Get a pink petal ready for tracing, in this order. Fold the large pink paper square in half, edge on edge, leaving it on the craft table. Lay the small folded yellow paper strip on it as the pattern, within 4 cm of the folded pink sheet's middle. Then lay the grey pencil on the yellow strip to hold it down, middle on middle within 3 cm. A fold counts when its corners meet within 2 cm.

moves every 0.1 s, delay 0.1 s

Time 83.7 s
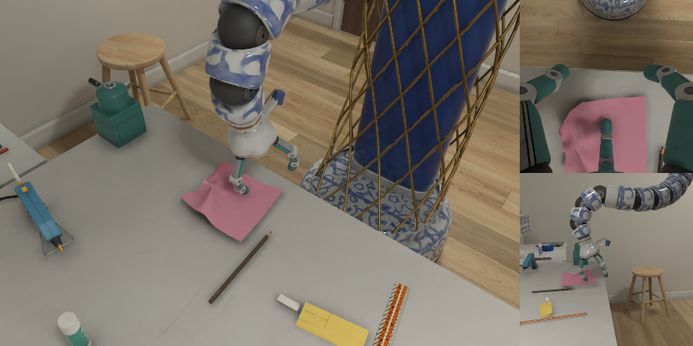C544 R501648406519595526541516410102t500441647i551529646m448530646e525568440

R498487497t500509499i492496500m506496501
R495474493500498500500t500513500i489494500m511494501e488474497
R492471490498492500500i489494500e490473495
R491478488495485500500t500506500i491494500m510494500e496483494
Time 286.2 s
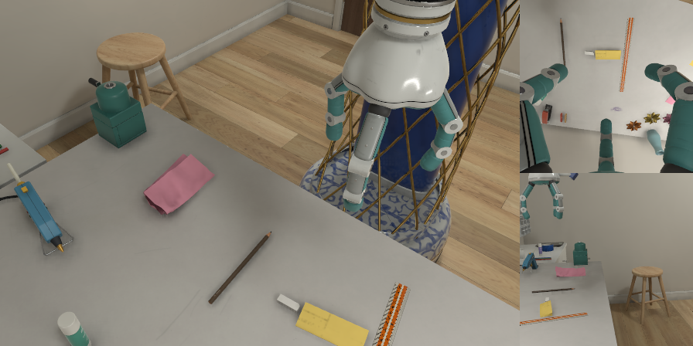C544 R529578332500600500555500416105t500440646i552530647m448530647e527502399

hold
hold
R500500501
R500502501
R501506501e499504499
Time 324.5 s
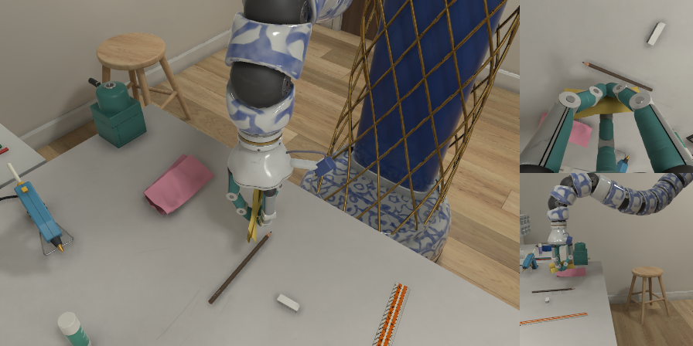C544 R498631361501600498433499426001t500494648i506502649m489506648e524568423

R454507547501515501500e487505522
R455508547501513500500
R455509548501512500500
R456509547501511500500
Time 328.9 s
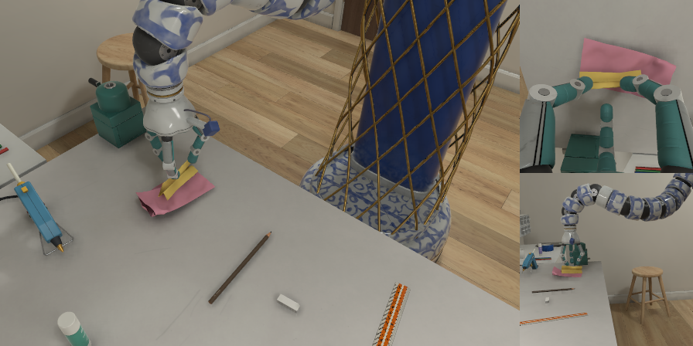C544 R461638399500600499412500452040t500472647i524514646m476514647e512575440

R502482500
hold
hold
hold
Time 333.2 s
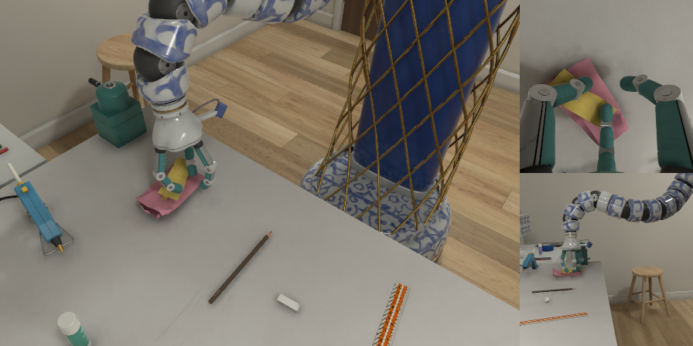C544 R468648395513599490506489401040t500472647i524514646m476514647e509579444

R501510500
R502507500
hold
hold
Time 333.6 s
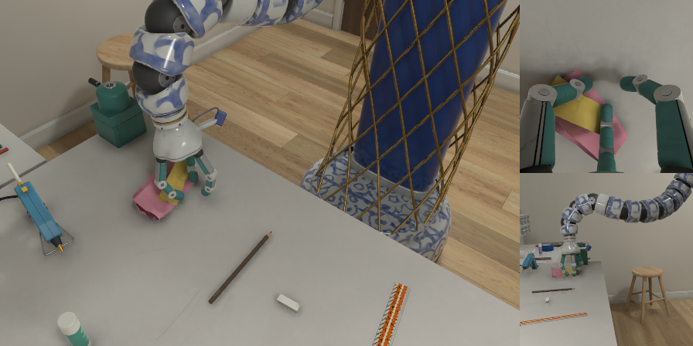C544 R468652394515599493506492401040t500472647i524514646m476514647e505580444

hold
hold
R501495501m499500500
R501491500
R503485500
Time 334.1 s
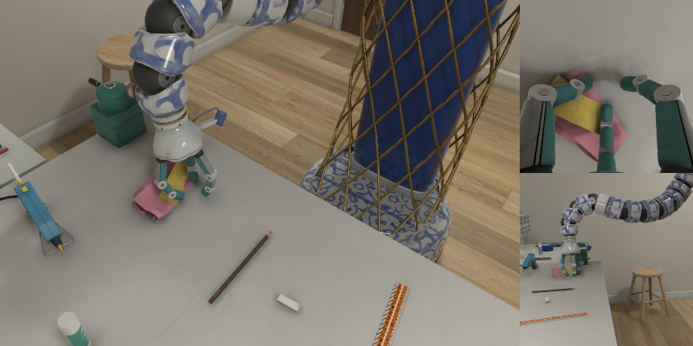C544 R468651395515599492506492401040t500472647i524514646m476514647e505580445

R504481499
R506475498
R506469497
R506463497e507475493
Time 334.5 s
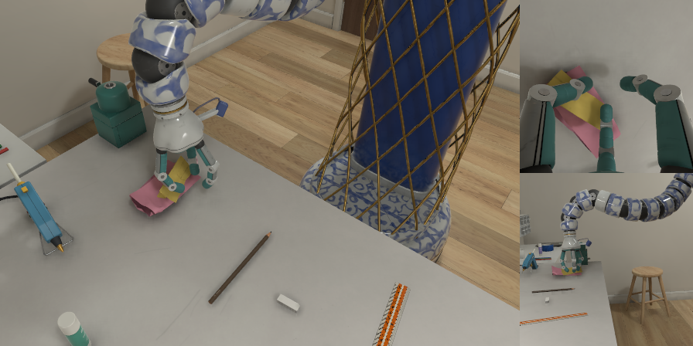C544 R469645394515599492506491401041t500472647i524514646m475514647e507578443

R507461497e504468495
R506470498e503473498
R504482499
hold
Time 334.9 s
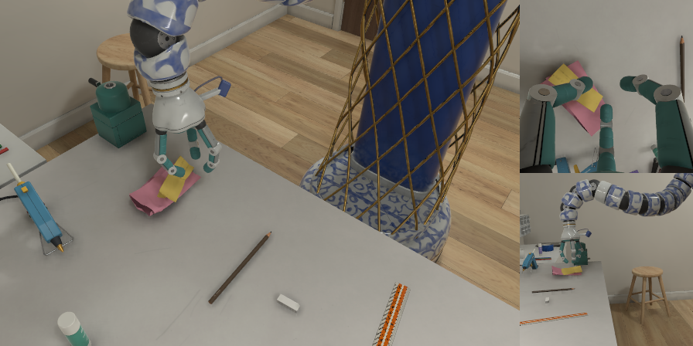C544 R470634393515599492506491401041t500472647i524514646m475514647e509569441

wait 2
R501499500
hold
R498501502500497500500
R491506506500492500500
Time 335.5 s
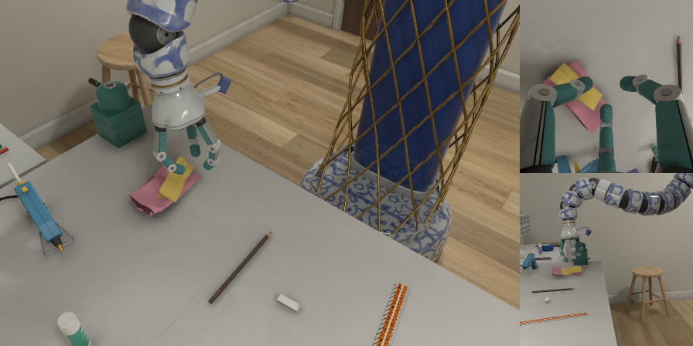C544 R470633393515599493506492401041t500472647i524514646m475514647e509567441

R484511510500487500500
R479514512500485500500
R481517511500486500500
R486520508
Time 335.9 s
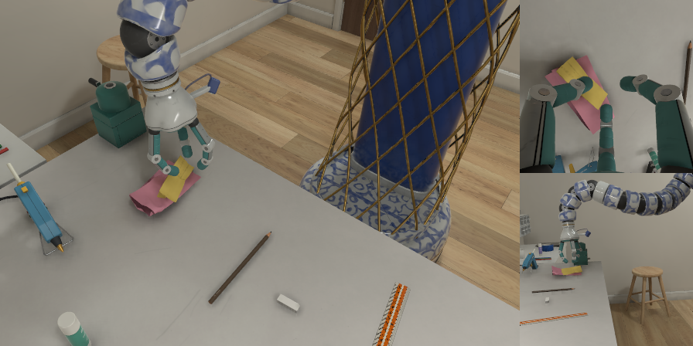C544 R465637396516599495519492402041t500472647i524514646m475514647e502570444

R492522505
R495521503
R497519501
R497518501
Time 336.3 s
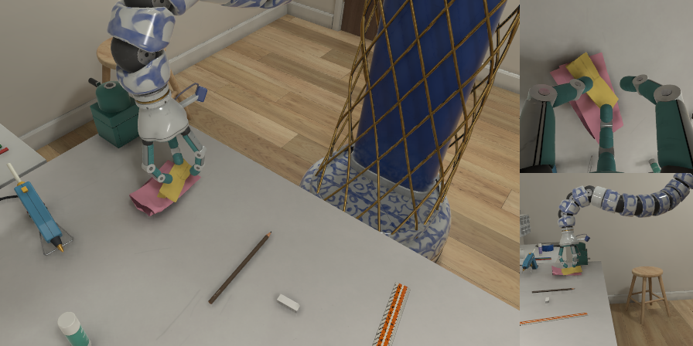C544 R462643398516599496525492403041t500472647i524514646m475514647e499573445

R498517501
R498515501
R499513501
R499512501
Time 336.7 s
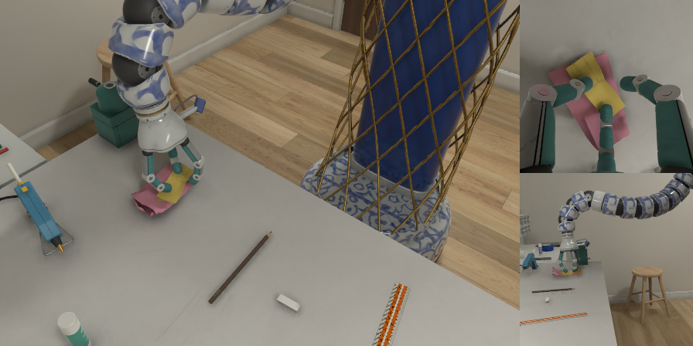C544 R461650398516599496525492403041t500472647i524514646m475514647e496577447

R500509501
R500506501
Rt500499500
R501504500
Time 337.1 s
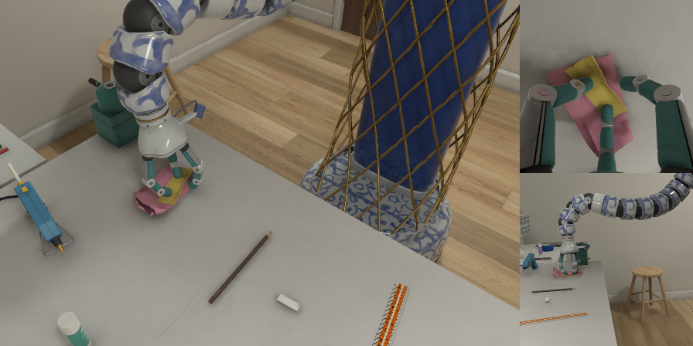C544 R460652398516599496525492403040t500473646i524514646m476515646e496578447

Rt500498501
R501504500m499498500
Rm499498501
Rm498498501
hold
R501501501
R501498501m498498501
R501494500t500498501
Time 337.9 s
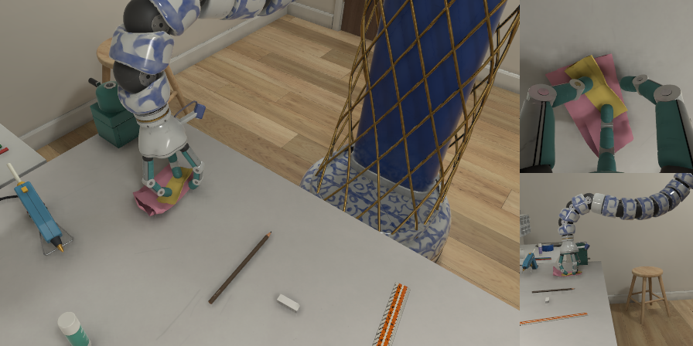C544 R460652398516599496525492403040t500472646i524514646m476515646e496578447

R502491500t500498501m498498501
R502486500t500498501m498498501
R503481500t500500501m499500500
R503475500t500501500m501501500
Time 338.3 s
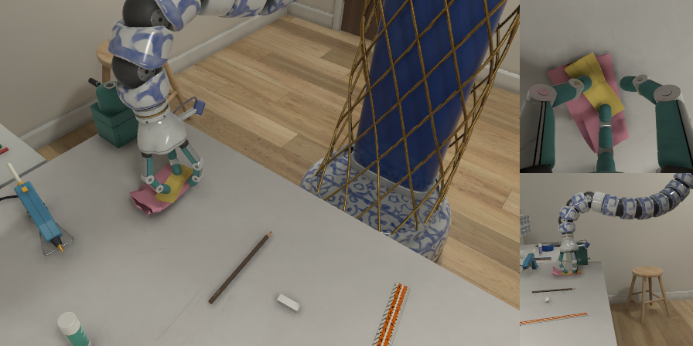C544 R460649398516599495524492403042t500470647i524514646m474513647e497577447

R502470500
R500462500t500501499
R498456501e495468499
R497464501e492471502
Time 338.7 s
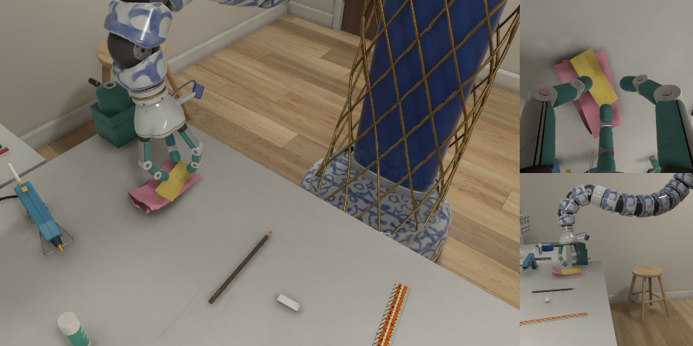C544 R461639398516599495525491403041t500471647i524514646m475514647e499572445

R498477501
hold
hold
hold
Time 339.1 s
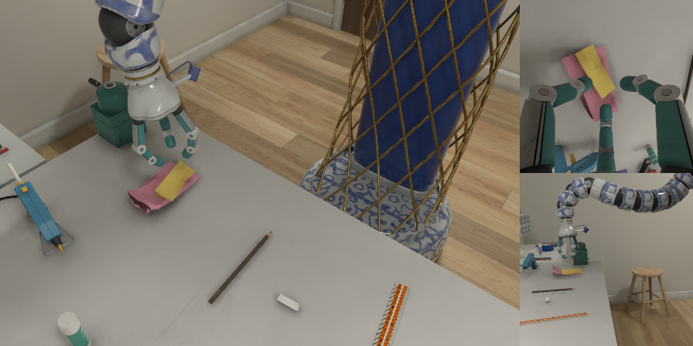C544 R460632398516599495525492403041t500472647i524514646m475514647e497565445

R502499500
hold
R502500500
hold
R502500501
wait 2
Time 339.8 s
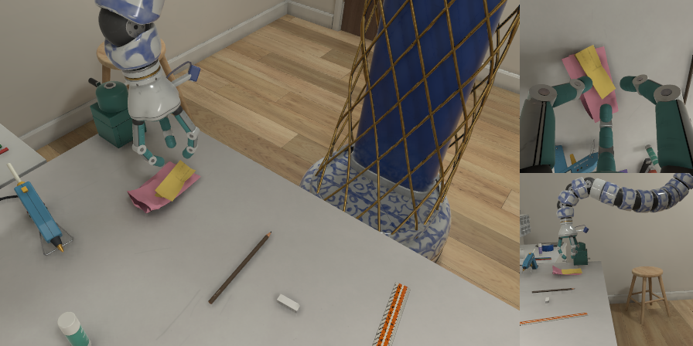C544 R460632398516599495525492403041t500472647i524514646m475514647e497565445

hold
hold
Rt500493502i506503502m495504501
Rt500477505i520512505m481512504
Rt500462503i536521503m465521502
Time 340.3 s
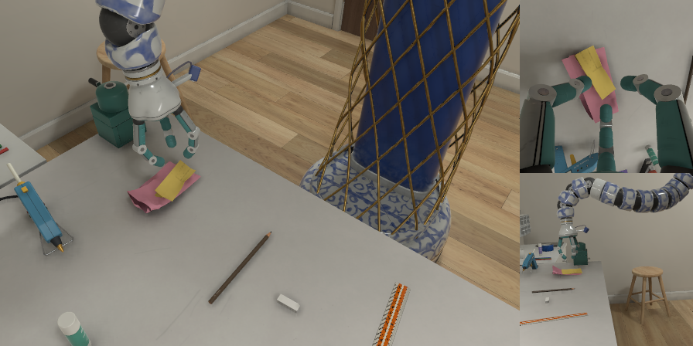C544 R460632398516599495525492403047t500468648i527515647m473515648e497565445

Rt500456498i540523498m460523498
Ri530517496m470517496
Rt500481496i516509496m484509496
Rt500492498
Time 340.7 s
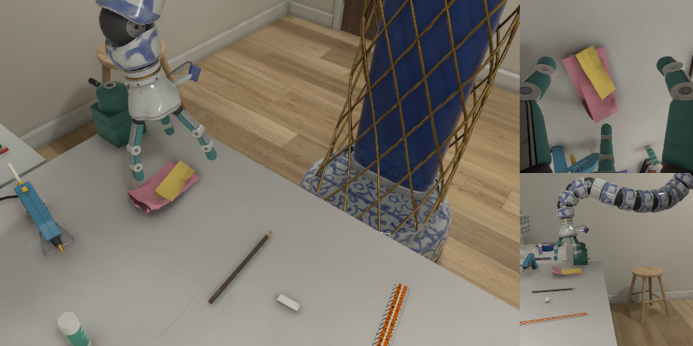C544 R460632398516599495525492403140t500422648i568539648m432539648e497565445

hold
Rt500502500i498499499m501499499
R504499496500498501500t500514500i490494500m510494500
R508499491500496502500t500513500e505502493
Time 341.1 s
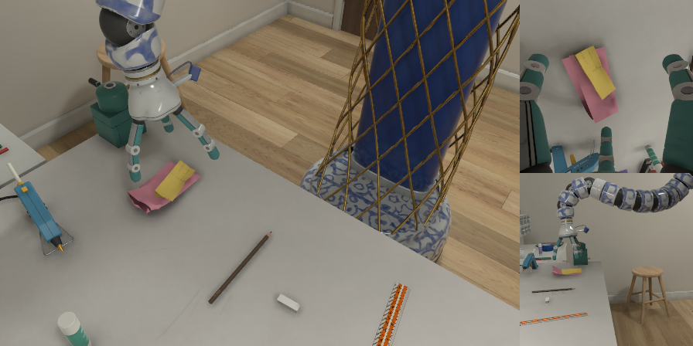C544 R460632398516599496525492404140t500421647i567539647m432539647e497565445

R512499485500493504500t500511499i491495499m510495499e511503488
R515499481500492504500t500506499i491495499m509495499e514506485
R517500479501491505500t500506500i491495500m509495500e515505484
R518500478501491505500t500505500i490494500m510494500e516505484
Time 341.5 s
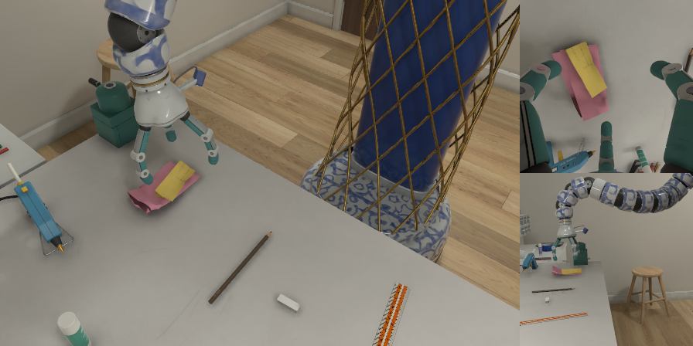C544 R463632394513599497532493406115t500433646i556533647m444533646e500565442

R518500478500491505500t500506500i489494500m511494500e515503486
R518499478500490505500t500507500i490494500m510494500
R518499477500490505500t500508500i490494500m510494500
R518500477500490505500t500508500i490494496m510494496
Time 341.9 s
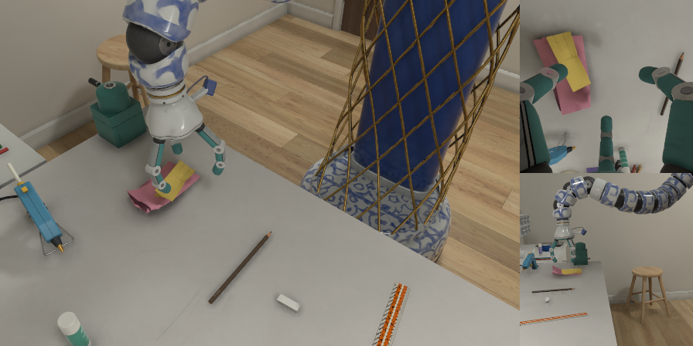C544 R468632386508600499542495409092t500441647i545526647m456526647e505566438

R519500476500490505500t500508500i490494493m510494493
R518500477500490505500t500509500i490494489m511494488e510499488
R517501477500491504500t500509500i489494489m511494489e507500488
R518503477500491504500t500512494i490494493m510494493e505499488
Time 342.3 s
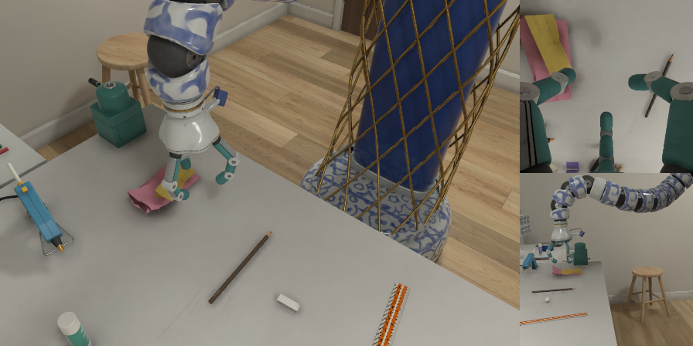C544 R474632379503600500553498415065t500451647i532518638m469518638e508565434

R518505477500490503500t500512490i490495496m510494497
R520506476500489502500t500512488i492495499m509494499
R518507477500489501500t500512491i495497499m505497499
R517508477499489500500t500509495i495497500m505497500
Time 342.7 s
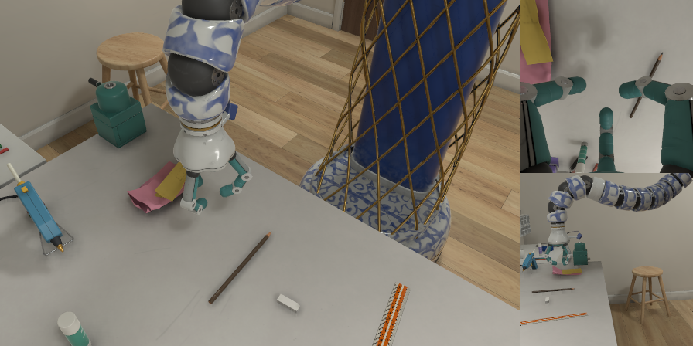C544 R480634371499600501562501421038t500466636i521512633m480511633e509564430

R517510478499489500500t500507498i495498500
R516509479499490500500t500505499i496498500
R516508480500490500500t500505500
R516508480499491499500t500503500
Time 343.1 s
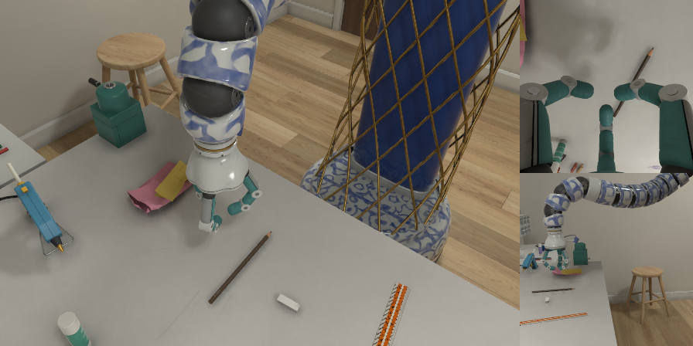C544 R485638363499600501572501431025t500476633i516509633m484509633e506562425

R515507481499491499500t500503499i497498498m504498498
R513507484499492500500t500505500i500499500m501500500
R512506485500493500500t500503499i497498498m504498498
R511506486500493500500t500501501i501501501m499501501
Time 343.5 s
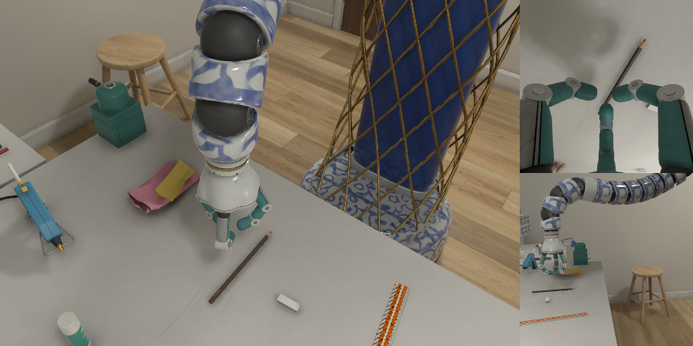C544 R490641357500600500578500438019t500481632i514508632m486508632e504559421

R509504488500494500500t500501501
R509502490499495500500t500501501m498501501
R507502493
hold
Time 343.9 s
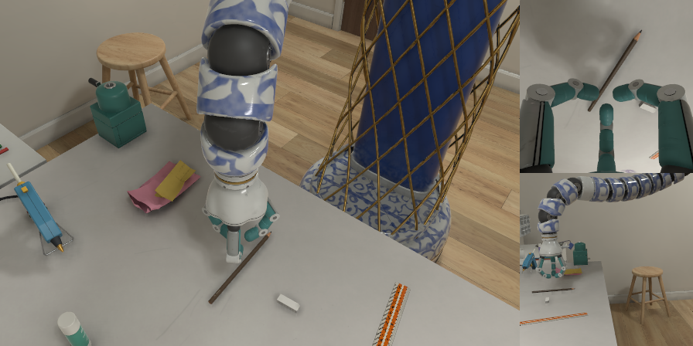C544 R492642354500600500582500442020t500482633i515509633m485509633e504557418

hold
hold
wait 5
R500500501
hold
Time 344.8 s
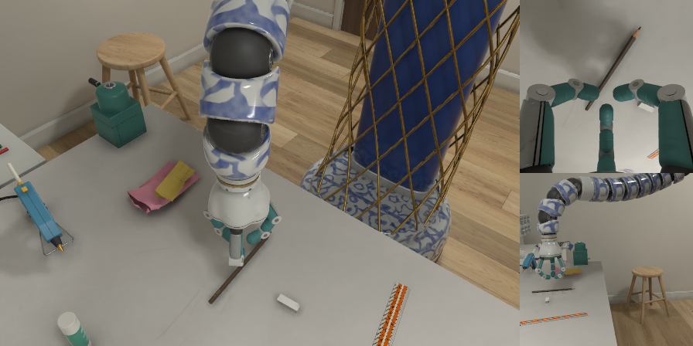C544 R493642353500600500582500443020t500482633i515509633m485509633e504557417

hold
hold
R502510500500499500500
R503520499
R504528499
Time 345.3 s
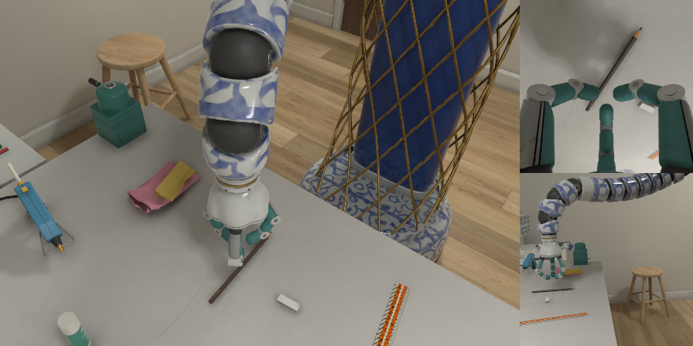C544 R492643353500600500582500443020t500482633i515509633m485509633e504558417

R503529500
R502524500
R501518500
R500511501
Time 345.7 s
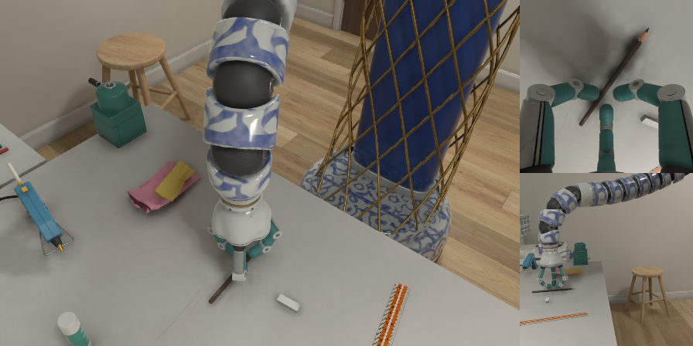C544 R493653353500600500583500444020t500482633i515509633m485509633e504561415

hold
hold
hold
hold
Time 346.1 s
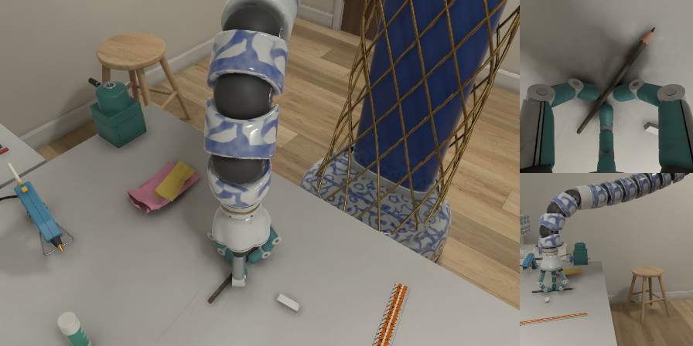C544 R493656353500600500583500443020t500482633i515509633m485509633e504562415

hold
R501500500
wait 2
R501500500
hold
R501501501
hold
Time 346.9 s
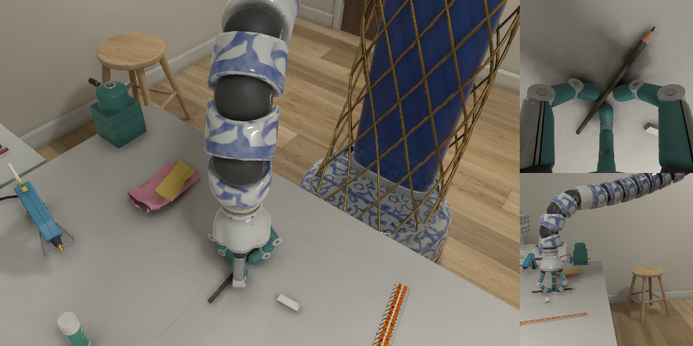C544 R493656352500600500583500444020t500482633i515509633m485509633e504562414

hold
hold
Rt500506500i496497500m504497500
R501499500
Ri496497500m505497500
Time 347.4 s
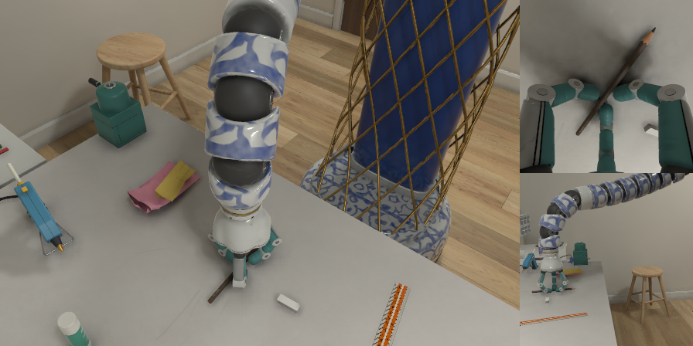C544 R493656353500600500582500443016t500485633i514508633m486508633e504562415

Rt500505500i495497500m505498500
Rt500500499i495497500m505497500
Rm505497499
Rt500499499i495496499m505496499
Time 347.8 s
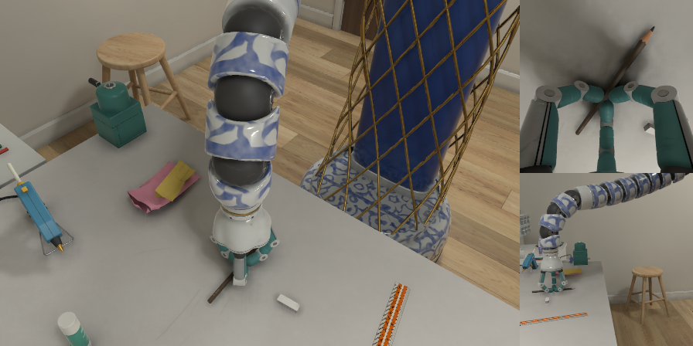C544 R493656353500600500583500444007t500488634i510506633m491506633e504562414

Rt500501499i497498499m503498499
Rt500504498i497498497m502498497
R500501501t500505497i496497496m504497496
hold
hold
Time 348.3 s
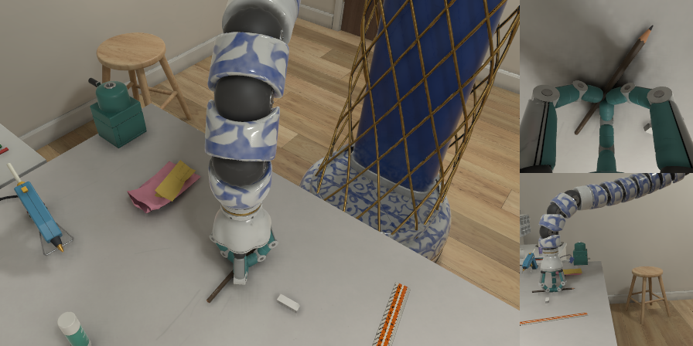C544 R493656353500600500583500444004t500487632i507505633m493505632e504562414

R501499500
hold
R501500500
hold
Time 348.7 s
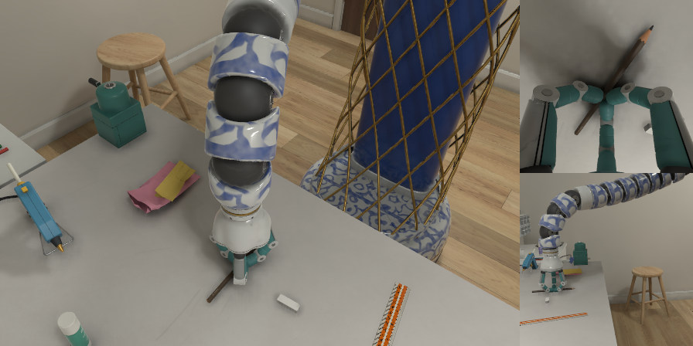C544 R493656352500600500583500444004t500487632i507505633m493505633e504562414

R501500501
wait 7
R501496500
R501492501
R501489500
R501487501
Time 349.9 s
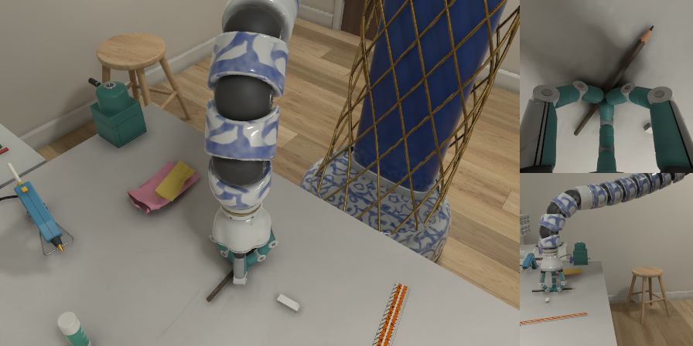C544 R493655353500600500582500443004t500487632i507505633m493505633e504562415

R502486501
R501485501501500500500
R500482501
R501481500
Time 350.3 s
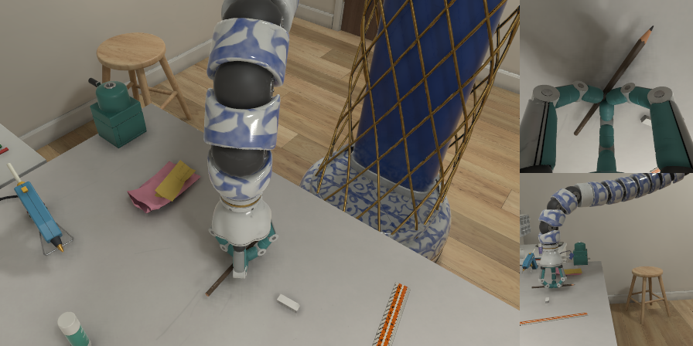C544 R493651353500600500582500443004t500487632i507505633m493505633e504560415

R501485500
hold
hold
hold
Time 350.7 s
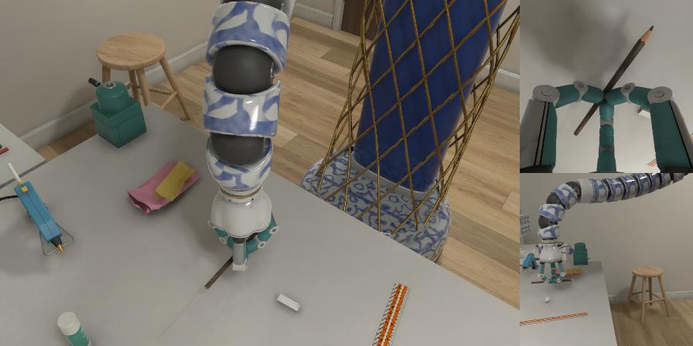C544 R493647353500600500583500443004t500487632i507505633m493505633e503558416

hold
R492491511500507500500
R484482521500514501500e499508523
R476476530500520500500e500512530
R475476534500522500500e505513529
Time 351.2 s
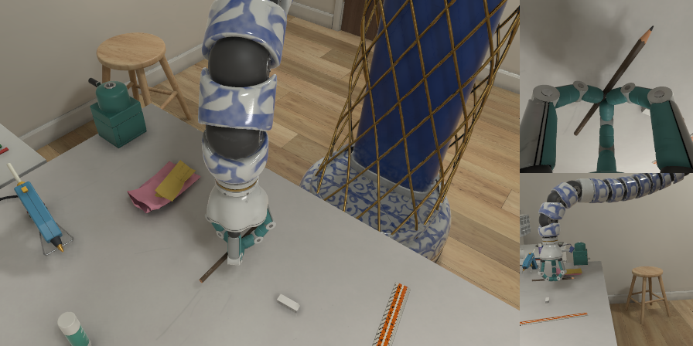C544 R491644355500600500579500439004t500487632i507505633m493505633e503558419

R475481533500523500500e508513525
R478489532500524501500e512514520
R479494531501524502500
R480497530500524502500
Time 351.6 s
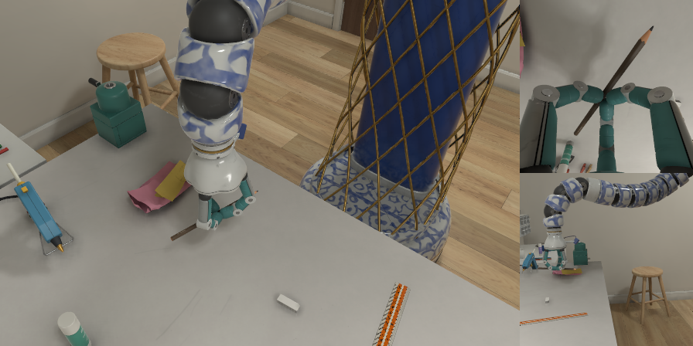C544 R482638366499600499559500419004t500487632i507505633m493505633e507564429

R481499530501524502500
R481500530501524502500
R481500528501524502500
R481500528500524502500
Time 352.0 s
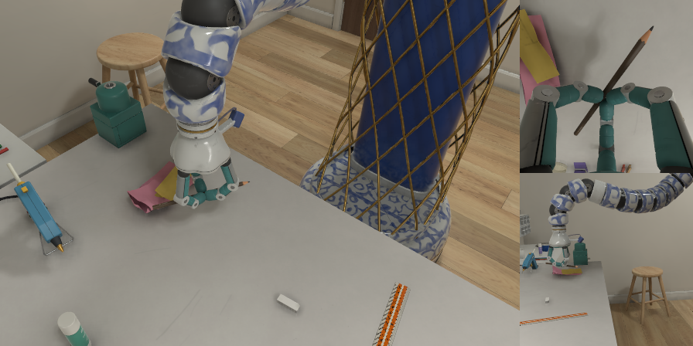C544 R476637375498600500538501407004t500487632i507505633m493505633e511568432

R481500529500524502500
R480499529500524502500
R481500529501523502500
R481500529501523502500
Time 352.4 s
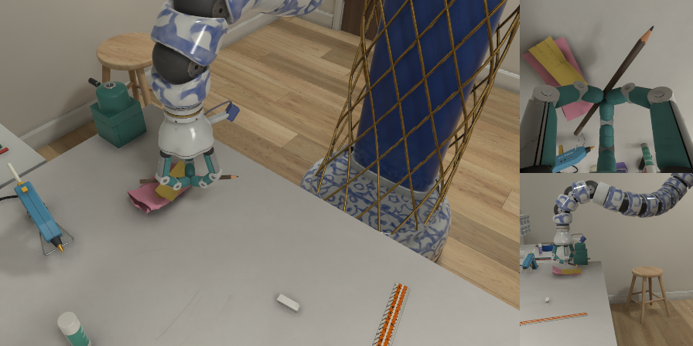C544 R469637384496600500511500401004t500487632i507505633m493505633e514571435

R481500528501523502500
R481503527500523503500
R483514522500522504500e499507509
R487527517501520505500
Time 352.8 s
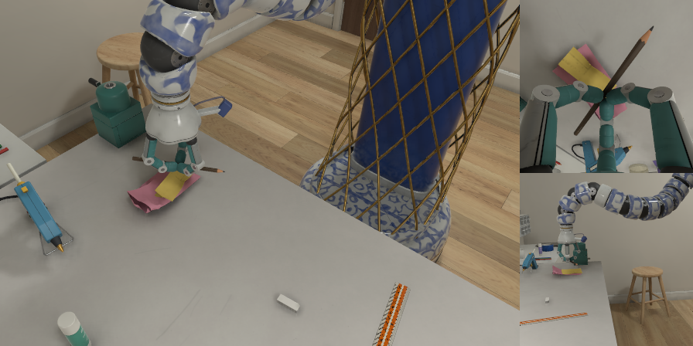C544 R462638393494600502485501401004t500487632i507505633m493505633e514574437

R493536510501514504500
R500540505
R500530502
R501521502
